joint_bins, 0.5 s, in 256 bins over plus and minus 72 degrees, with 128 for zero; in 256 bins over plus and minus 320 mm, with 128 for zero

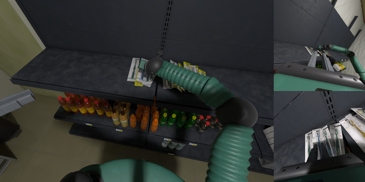R joints 14 54 69 79 93 -44 79, 705 76 32, 70 26 -66, 4 -94 -33, 15. L joints -30 -17 -110 111 59 107 74, 269 399 230, 78 -63 -7, -60 -77 22, 22. Torso joints 542. Base. Head 10 51. Camera 107 16 543, 61 11 -78, 18 -98 0

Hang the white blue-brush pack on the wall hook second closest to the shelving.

129 128 129 127 130 127 125 23 128 128 128 128 128 128 128 50 128 128 128 128 128 128
